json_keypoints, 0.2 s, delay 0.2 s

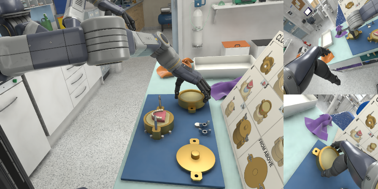R 667 -64 40, 0 0 -100, 91 -41 0, 92, tips 18 -6 124, 26 101 124, 3 102 127, -15 95 122, -29 107 101. L 461 182 261, 0 0 -100, -98 17 0, 96, tips 15 12 123, 21 -106 124, 4 -106 125, -13 -107 122, -28 -104 102. Base. Camera 365 -688 433, 16 87 -47, 97 -24 -11
{"right": {"points": [666.9, -63.3, 160.0, 615.5, -40.4, 40.1, 717.7, -86.8, 39.9], "thumb": [17.6, -5.6, 123.8], "index": [26.4, 101.2, 124.4], "middle": [3.3, 102.2, 126.6], "ring": [-15.4, 94.8, 122.4], "little": [-28.6, 106.8, 100.7]}, "left": {"points": [461.2, 182.4, 381.2, 403.9, 192.1, 261.3, 518.2, 172.0, 261.2], "thumb": [15.1, 12.0, 123.1], "index": [21.1, -105.7, 124.2], "middle": [4.0, -106.2, 125.3], "ring": [-12.6, -106.9, 121.5], "little": [-28.1, -104.4, 102.2]}, "base": [0.0, 0.0, 0.000]}

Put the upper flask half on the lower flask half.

{"right": {"points": [639.3, -77.4, 206.2, 594.8, -57.4, 86.2, 683.6, -97.8, 86.2], "thumb": [13.7, 8.7, 123.4], "index": [24.3, 87.6, 126.7], "middle": [3.2, 93.0, 127.4], "ring": [-12.3, 82.6, 122.6], "little": [-27.7, 106.9, 100.6]}, "left": {"points": [459.6, 182.3, 381.8, 402.5, 192.1, 261.8, 516.7, 171.9, 261.8]}, "base": [0.1, 0.0, 0.000]}
